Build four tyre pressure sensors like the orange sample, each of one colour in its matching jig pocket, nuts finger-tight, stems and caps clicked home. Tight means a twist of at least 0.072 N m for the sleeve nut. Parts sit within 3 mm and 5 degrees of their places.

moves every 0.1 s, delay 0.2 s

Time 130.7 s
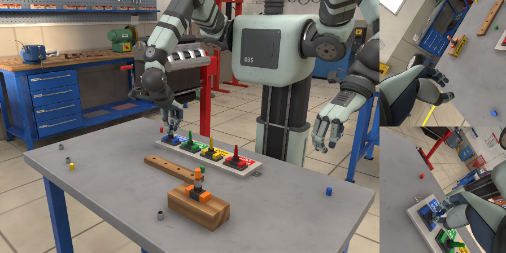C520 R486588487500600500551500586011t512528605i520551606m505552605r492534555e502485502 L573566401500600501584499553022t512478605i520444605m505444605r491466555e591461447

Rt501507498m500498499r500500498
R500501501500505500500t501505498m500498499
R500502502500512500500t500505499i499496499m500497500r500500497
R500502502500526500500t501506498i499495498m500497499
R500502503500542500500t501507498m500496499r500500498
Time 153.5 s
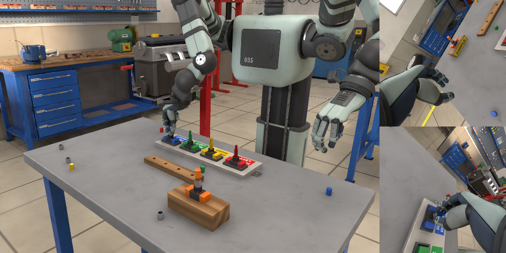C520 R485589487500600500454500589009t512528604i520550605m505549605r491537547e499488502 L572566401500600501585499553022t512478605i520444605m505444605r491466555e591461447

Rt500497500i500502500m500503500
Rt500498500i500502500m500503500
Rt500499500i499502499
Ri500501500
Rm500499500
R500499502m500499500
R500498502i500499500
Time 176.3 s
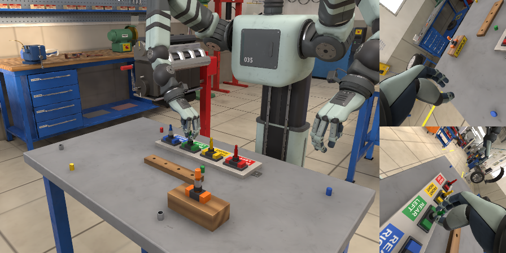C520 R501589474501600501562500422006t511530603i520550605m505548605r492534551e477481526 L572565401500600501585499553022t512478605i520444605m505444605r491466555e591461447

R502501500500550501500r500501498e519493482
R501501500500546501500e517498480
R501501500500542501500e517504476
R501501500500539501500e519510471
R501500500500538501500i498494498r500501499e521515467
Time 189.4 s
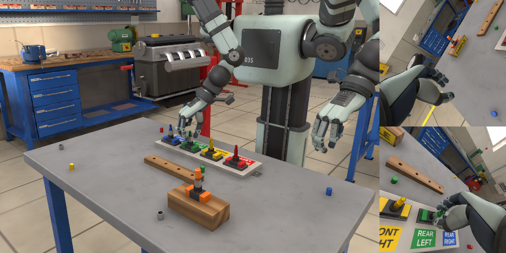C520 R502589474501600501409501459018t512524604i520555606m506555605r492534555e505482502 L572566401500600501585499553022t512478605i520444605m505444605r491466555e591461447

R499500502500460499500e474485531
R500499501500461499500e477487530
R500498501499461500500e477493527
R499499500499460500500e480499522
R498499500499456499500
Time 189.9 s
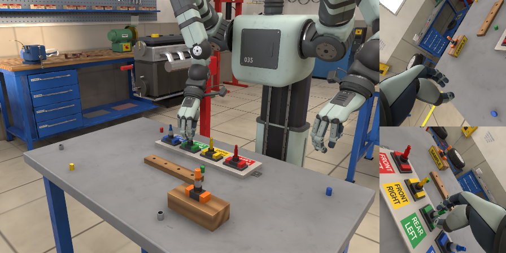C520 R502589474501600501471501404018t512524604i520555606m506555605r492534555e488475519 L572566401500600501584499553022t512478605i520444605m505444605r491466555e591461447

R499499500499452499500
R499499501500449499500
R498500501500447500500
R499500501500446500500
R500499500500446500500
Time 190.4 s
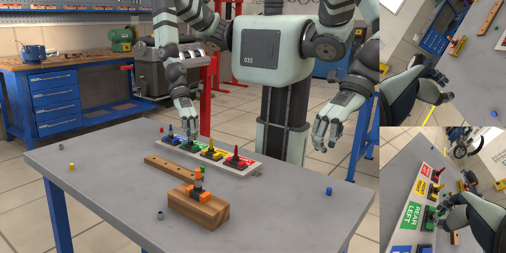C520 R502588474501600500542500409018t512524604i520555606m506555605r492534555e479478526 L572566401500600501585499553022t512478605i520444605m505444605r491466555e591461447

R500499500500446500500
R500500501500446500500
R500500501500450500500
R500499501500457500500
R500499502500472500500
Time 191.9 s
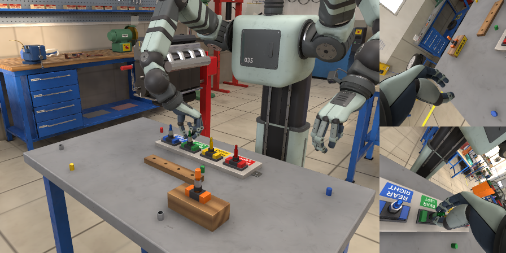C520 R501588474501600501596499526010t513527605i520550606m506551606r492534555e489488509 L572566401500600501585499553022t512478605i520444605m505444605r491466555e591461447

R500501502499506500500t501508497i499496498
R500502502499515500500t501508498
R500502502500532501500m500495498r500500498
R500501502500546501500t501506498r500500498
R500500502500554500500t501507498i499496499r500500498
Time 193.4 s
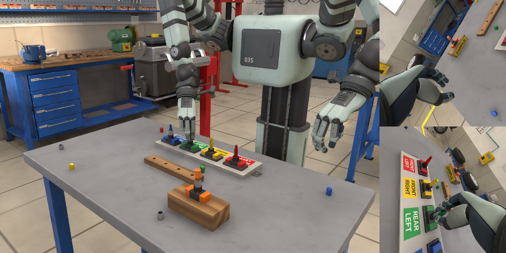C520 R502589474501600500482501402006t512530604i520548605m505550605r492535548e486476520 L573566401500600501584499553022t512478605i520444605m505444605r491466555e591461447

R501501501501539501500e523518467
R501501501500544501500e529519466
R501501501500549501500
R501501501500553501500
R501501500501556500500
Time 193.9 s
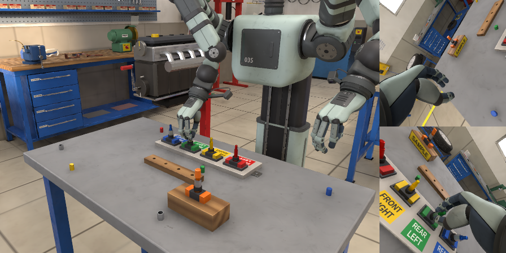C520 R502589474501600500422501438006t512530604i520547605m505550605r492536547e499483505 L572566401500600501585499553022t512478605i520444605m505444605r491466555e591461447

R501501501501557500500
R500501501500557500500e517518485
R500501501500557500500e516517487
R500501501500557500500
R501501501500553499500e504521491
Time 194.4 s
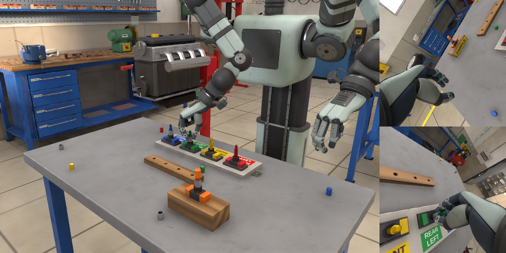C520 R501589473500600500405500531006t512530604i520547605m505549605r492536547e510490496 L572566401500600501585499553022t512478605i520444605m505444605r491466555e590461447

R501502501500547499500
R501501501500531499500e502512495
R501501501500514499500
hold
hold
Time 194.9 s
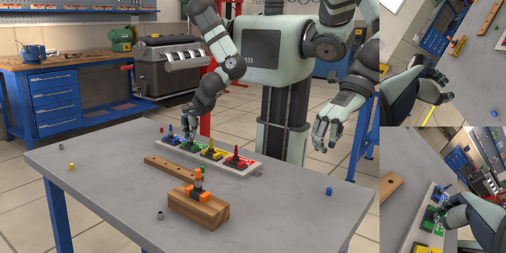C520 R501589473500600500452500588006t512530604i520547605m505550605r492536547e511497494 L572566401500600501585499553022t512478605i520444605m505444605r491466555e591461447

Rt501507498i499496499m500495498
Rt500503499i500498499m500498499
Rt500499500i500501500m500501500
R501500501
Rt500499500m500501500
Rt500499500i500501500m500501500
Rt500498500i500502500m500502500
Rt500497500i500504500m500503500
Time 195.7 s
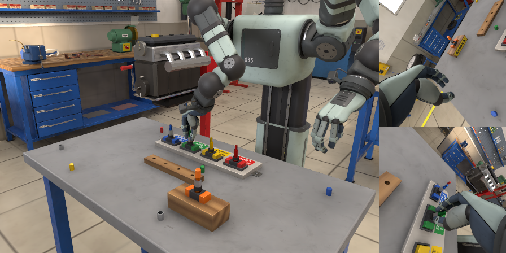C520 R501589473501600500454500589009t512528604i520549605m505552605r492536547e511497494 L572566401500600501585499553022t512478605i520444605m505444605r491466555e591461447

Rt500498500m500503500
R500500502i499503500
Ri499501500
hold
R500498502t500499500i500501500r500499504
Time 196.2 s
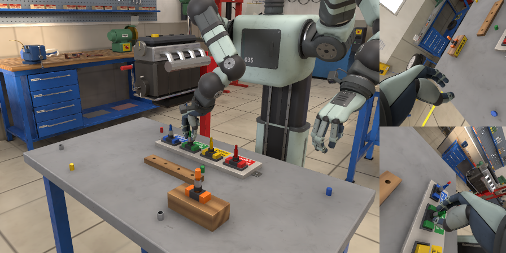C520 R502590473501600500454500589016t512526604i519553605m505555605r492536547e511497494 L572566401500600501584499553022t512478605i520444605m505444605r491466555e591461447

R500497502t500498500r500498505
R500497502500499500500t501498501i501501500r500498506
R500498502500486500500r500499505
R500499502500468500500e501491503
R501499502500454500500i500501500r500500502
R500499502500448501500
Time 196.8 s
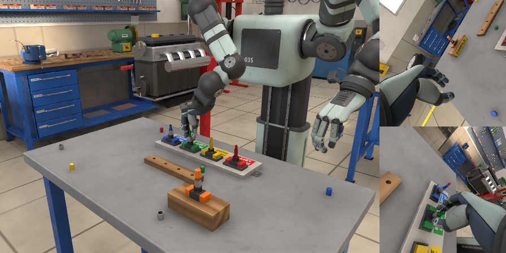C520 R501589473501600500442500582018t513524605i520554605m505555605r492534554e511494494 L572566401500600501585499553022t512478605i520444605m505444605r491466555e591461447

R500499502499445501500r500500501
R501500502500444500500e497479511
R501500502500445499500e483486512
R500500502500445499500e473490515
R499499502499444500500
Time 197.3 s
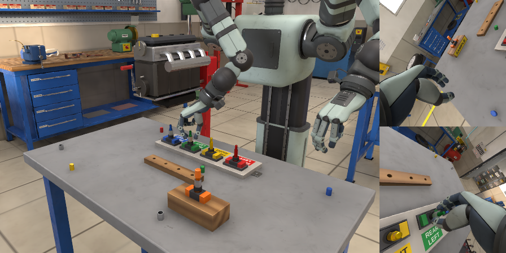C520 R502589474500600501401500511019t513524605i520555605m505555605r492534555e512485498 L573566401500600501584499553022t512478605i520444605m505444605r491466555e591461447

R499500502499444500500
R500499502500449500500e466485529
R500499502500457500500e473483530
R500499501500461499500e477486529
R500500501500461499500e476491528
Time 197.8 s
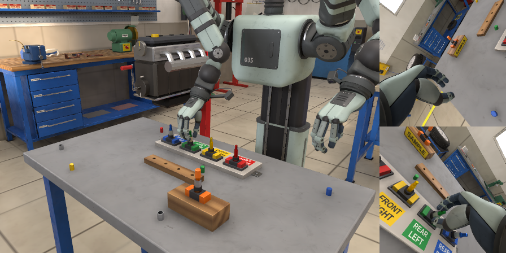C520 R502589474501600501435501424019t513524605i520555605m505555605r492534556e496479509 L572566401500600501585499553022t512478605i520444605m505444605r491466555e591461447

R499498500499461499500e477496525
R498498499499460499500
R498499500499454499500e471510523
R498500501499447499500
R498499501499444499500
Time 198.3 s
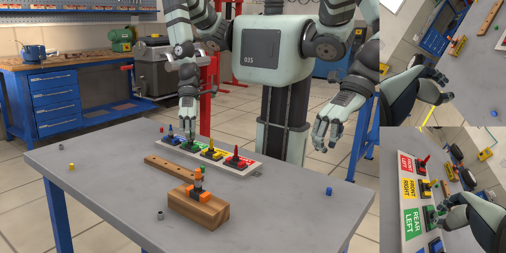C520 R502588474500600501506501400019t513524605i520555605m505555605r492534556e482476524 L573566401500600501585499553022t512478605i520444605m505444605r491466555e591461447

R499499500500443500500
R499500500500443500500
R500500500500444500500
R500499501500449500500
R500499501500456500500
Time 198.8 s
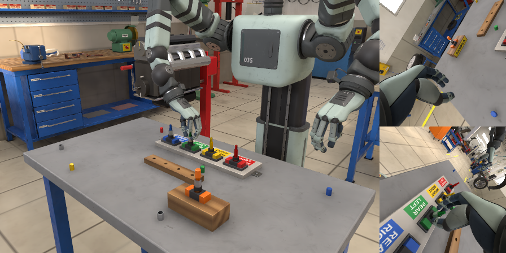C520 R501589474500600500582500443019t513524605i520555605m505555605r492534556e480481523 L572566401500600501585499553022t512478605i520444605m505444605r491466555e591461447

R500500502501473500500
hold
R500500502500499500500
hold
R500499501t500503500i500499500m500498500
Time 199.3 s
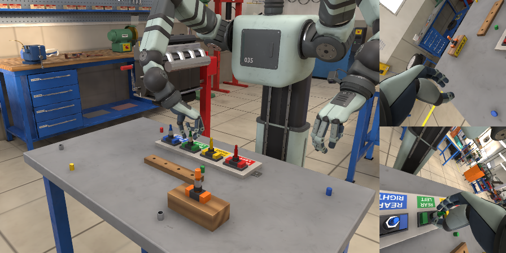C520 R501589474500600501600500501019t513524605i520555605m505555605r492534556e485485513 L573566401500600501585499553022t512478605i520444605m505444605r491466555e591461447

Rt500506500i500496500m500495500
R501498501
R501499501499500500500i500496500m500495500
Ri500499500m500499499
Rt500505498i500499500m500498499r500500499
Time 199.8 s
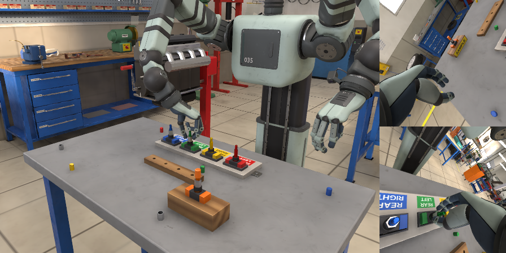C520 R501588474501600500600499501012t513528605i520553605m505552605r492534556e485485513 L572566401500600501585499553022t512478605i520444605m505444605r491466555e591461447

R500499502500501500500t500506498r500500497
R500501502500507499500t500506498i500498499m500497499
R500502501500516500500m500496499
R501502502500532500500i499497499r500500498
R501501502500545500500t501506498m500496498r500500498
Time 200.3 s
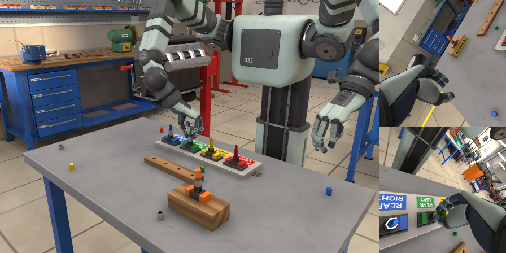C520 R501589474501600500600499494008t513530604i520551605m505551605r492534553e483485515 L572566401500600501585499553022t512478605i520444605m505444605r491466555e591461447

R501500502500551499500t501508498r500500498
R501500502500552500500t502509497i499497499m500496498r500500498
R502501502500553500500t502510497i499496499r500500498
R502501501500553500500t502510497m500495498r500500498
R501501501500552500500r500501498
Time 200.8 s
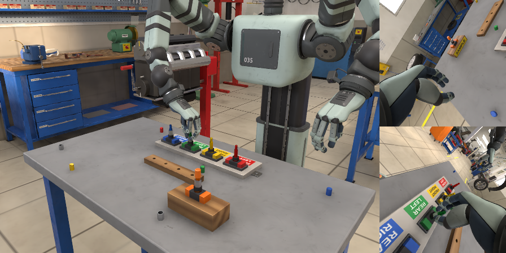C520 R501589474501600500570499429007t512531604i520551605m505550605r492534551e479480524 L572566401500600501585499553022t512478605i520444605m505444605r491466555e591461447

R501501501500551501500e518493484
R502501501501546501500e517498481
R502501501501541500500e516504478
R501502501500539500500i499495498m499494498r500501499e519509472
R501501501500539501500e523515467
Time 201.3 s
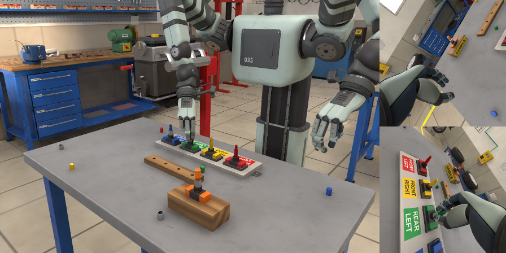C520 R502589474501600500488500401007t512531604i520551605m505550605r492535548e484476522 L573566401500600501584499553022t512478605i520444605m505444605r491466555e591461447

R501501500500540501500e522520467
R500501500500542501500e528518467
R500501500500547500500
R501501500501552500500
R501501500501554500500
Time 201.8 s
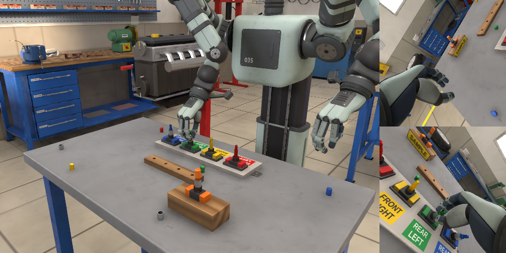C520 R502589474502600500426501432006t512531604i520551605m504549605r492536547e495482507 L573566401500600501584499553022t512478605i520444605m505444605r491466555e591461447

R500501500501555500500
R500501501500554500500e520513487
R500501501500554500500
R500501501501553500500e510518490
R501501501501551499500
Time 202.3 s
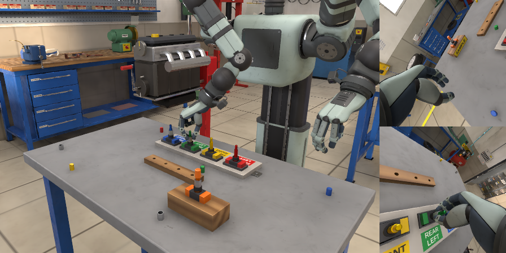C520 R502589473501600499404501529006t513531604i519550605m504549605r492536547e510490496 L572566401500600501585499553022t512478605i520444605m505444605r491466555e590461447

R500501501500548499500e502518493
R500501501500537499500
R501501501500519499500
hold
R501501501500501499500
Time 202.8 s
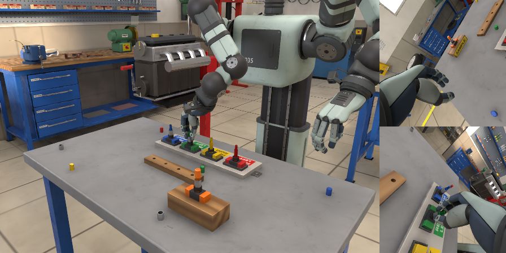C520 R501589473500600500449500586006t513531604i519551605m504549605r492536547e511497494 L572566401500600501584499553022t512478605i520444605m505444605r491466555e591461447

hold
hold
Rt501505498i500497499m500498499
R501500502t500501500i500499500m500499500
Rt500499500i500501500m500501500
R501500501
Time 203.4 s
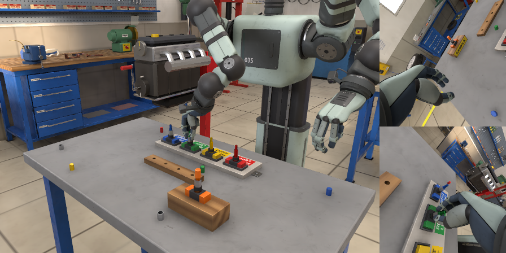C520 R501589473500600500455500589006t513531604i520551605m504549605r492536547e510497494 L572566401500600501585499553022t512478605i520444605m505444605r491466555e591461447

Rt500499500i500501500m500502500
Ri500501500
Rt500497500i500504500m500504500
hold
Rm500502500
Rt500497500m500501500r500499504
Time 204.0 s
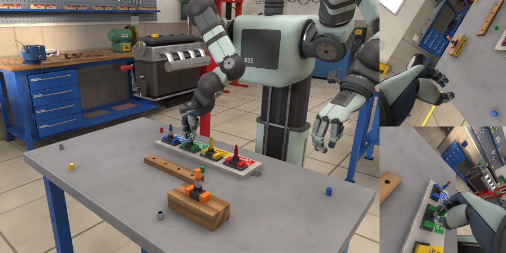C520 R502590473501600500454500589013t512528604i520554605m504553605r492536547e510497494 L572566401500600501585499553022t512478605i520444605m505444605r491466555e591461447

Rt500497500r500498505
R500498502i500499500m501501500r500499506
Rr500499505
R500497502
R500497502500492500500
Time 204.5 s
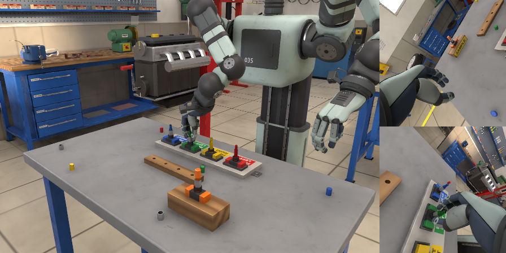C520 R502589473501600500454500589018t512524604i520556605m505555605r492534552e510497494 L572566401500600501585499553022t512478605i520444605m505444605r491466555e591461447

R500498502500477500500
R501499502500462500500
R501500502499453500500e501483506
R501500502499449500500
R500499502499448501500e497482509
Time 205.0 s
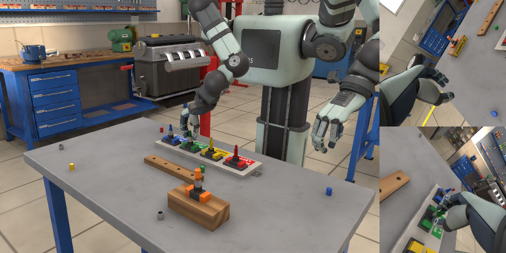C520 R502589473501600500425501566018t512524604i520555605m505555605r492533555e512491496 L572566401500600501585499553022t512478605i520444605m505444605r491466555e591461447

R500499502500448501500
R500500502500449500500e482489511
R500500502500448500500e473492514
R500500502499448500500
R500499502499450500500
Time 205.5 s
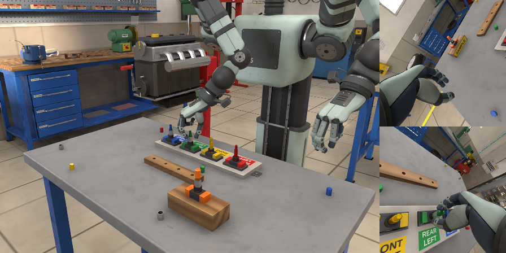C520 R502589474501600501402501479018t512524604i520555605m505555605r492533555e506483501 L573566401500600501584499553022t512478605i520444605m505444605r491466555e591461447

R500499502499455500500e464489528
R499500502500458500500e468486531
R499500502500460500500e474485531
R500499501500462500500e476488530
R500498501499462499500e479494526
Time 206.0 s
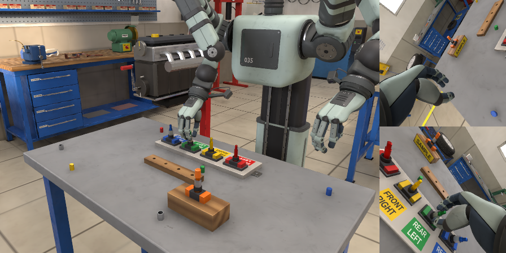C520 R502589474501600501449501414018t512524604i520555605m505555605r492533555e491477515 L572566401500600501585499553022t512478605i520444605m505444605r491466555e591461447

R499499501499458499500e481499521
R498498500499454499500
R499499500499453500500
R499499501499457500500
R499500501500471500500
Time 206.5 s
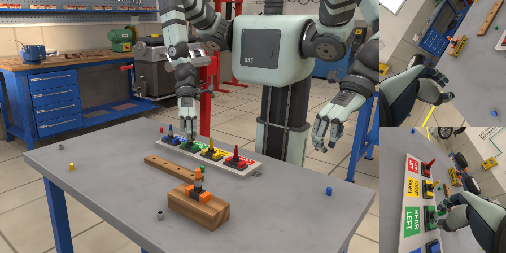C520 R502588474501600500512500401018t512524604i520555605m505555605r492533555e483476524 L572566401500600501585499553022t512478605i520444605m505444605r491466555e591461447

R500500501500487499500
hold
R500499501500500500500
Rt500501500i500501500m500499500
Rt500504500i500497500m500496500
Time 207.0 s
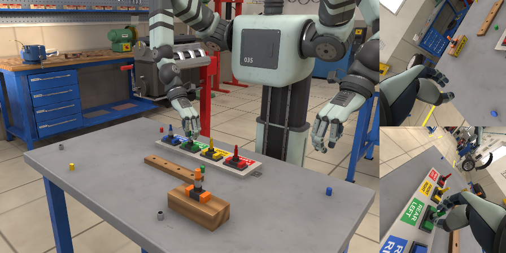C520 R502589474501600499552499415018t512524604i520555605m505555605r492533555e478479526 L572566401500600501585499553022t512478605i520444605m505444605r491466555e591461447

R500500501501499501500m500495500
Rt500504500m500495500
Rt500504500i500497500m500498500
R500499501i500497500m500501500
Rt500499500i500497501
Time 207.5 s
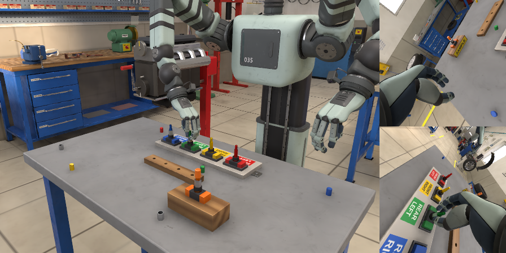C520 R501589474500600500553500415012t512527604i520553605m505551605r492533555e479478526 L572566401500600501585499553022t512478605i520444605m505444605r491466555e591461447

Rt500502499i500501500m500498499
Rt501508498i499498499m500494498r500500499
R500501501500503500500t501510497m500493498r500500497
R501502501500506500500i499497499
R501503501500510500500t501510497i500496499m499494498
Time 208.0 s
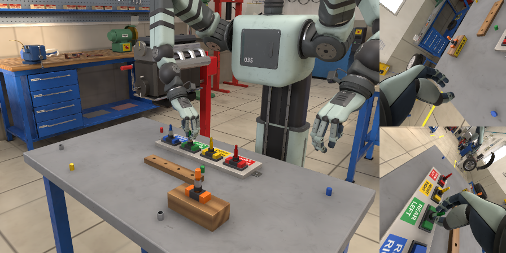C520 R501588474500600501553500415009t513529604i520551605m506551605r492533555e479478526 L572566401500600501585499553022t512478605i520444605m505444605r491466555e591461447

R501504501500515500500t501512495i499495498m499493497r500500498
R501504502500527500500t502514495i499494498m499493497r500500498
R501504501500539500500t502516494i499494498m500492497r500500498
R501504501501543500500t502517493i499493497m500491496r500500498e521495480
R502504501501542501500t502518493r500500498e520499478
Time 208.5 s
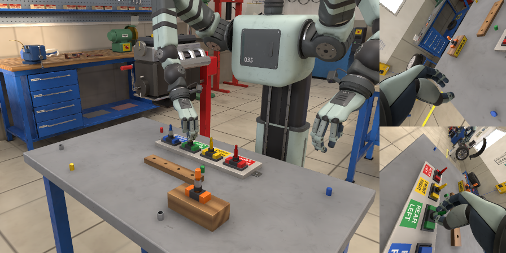C520 R501589474501600500530500405006t512531603i520550604m505550605r492534551e480478525 L572565401500600501585499553022t512478605i520444605m505444605r491466555e591461447

R502504501501540501500r500501498e519505476
R501503501500539500500t503517493m500490495e520511473
R500503501500539500500e522516469
R500503501500542501500e529518466
R501503501499545501500t506517493r500501499
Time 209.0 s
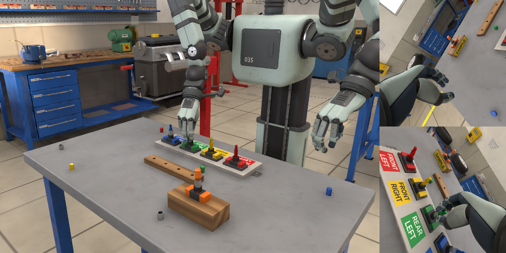C520 R502590474501600501460501408004t510532603i520549604m505550605r492534548e490477515 L573566401500600501584499553022t512478605i520444605m505444605r491466555e591461447

R501502500499544501500e535516472
R501502500499540501500e517519480
R501502501500526500500t509517493r499501499
hold
Rt511517493m498489495
